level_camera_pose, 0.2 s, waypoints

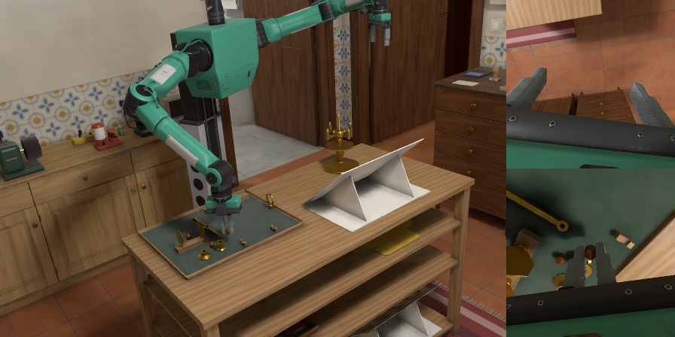R -172 842 1445, 1 100 -1, 98 -1 -18, 14. L 521 418 2246, 0 100 1, -28 -1 96, 110. Base. Camera 902, -4 40 92, 99 10 0
R457711611501600499598499482014 L630604812500600501472499596110 B500500500

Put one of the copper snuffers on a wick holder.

R464700620501600500598499482000 L630604812500600500472499596110
